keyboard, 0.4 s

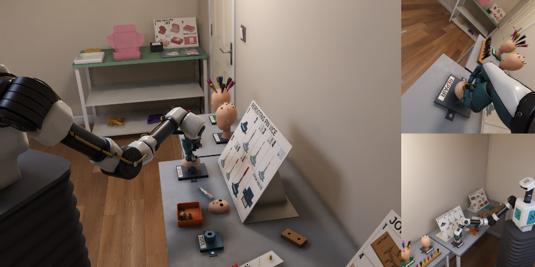R -77 708 1286, 0 100 6, -16 -6 99, 9, tips 18 30 106, 18 64 108, 6 43 74, -10 40 65, -21 39 59. Base. Camera 778, -2 42 91, 100 4 0

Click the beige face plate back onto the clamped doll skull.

> a1 r35
